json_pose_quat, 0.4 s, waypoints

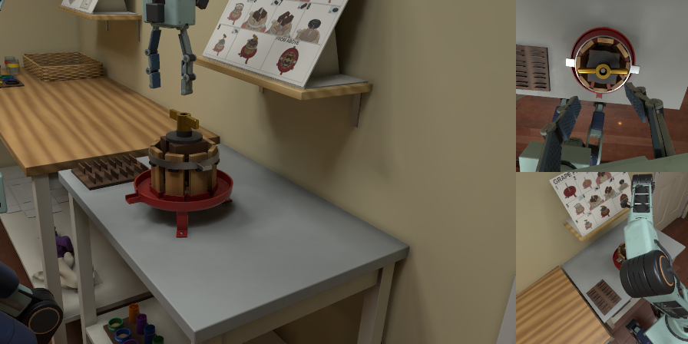R 449 -99 318, 1 0 -100, 41 -91 0, 80. Base. Camera 19 -1106 550, 51 77 -37, 84 -54 5
{"arm": {"position": [0.449, -0.099, 0.318], "rotation": [0.000, 0.978, 0.209, 0.003], "gripper": 0.080}, "base": [0.000, 0.000, 0.000]}

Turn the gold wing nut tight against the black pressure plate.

{"arm": {"position": [0.422, -0.100, 0.338], "rotation": [0.000, 0.995, 0.097, 0.001]}}
